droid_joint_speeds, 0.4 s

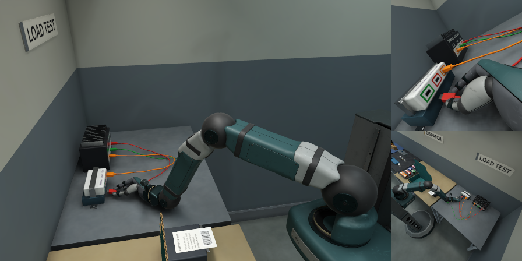R joints 53 72 83 -53 80, 539 -577 16, 93 -25 -27, -26 -97 0, 5, tips 15 32 125, 16 61 126, 7 44 67. Torso joints 663. Base. Camera 580 384 705, -32 -84 -43, -93 36 0

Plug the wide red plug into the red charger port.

[-0.01, 0.02, -0.04, 0.02, 0.00, 1.00, 0.000, 0.000, 0.000, 0.000, 0.000, 0.000, 0.000, 0.000, 0.000, 0.000, 0.000, 0.000, 0.000]
